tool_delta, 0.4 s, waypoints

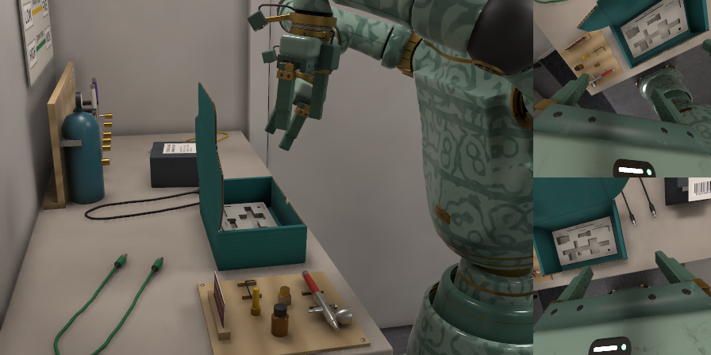R 30 324 1134, -41 90 -10, -23 0 97, 110. L 56 221 880, -9 99 -4, 47 8 88, 110. Base. Camera 483, 1 34 94, 100 -2 0

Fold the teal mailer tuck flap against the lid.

R500500500500500500500 L534510471507506569500 B500500500
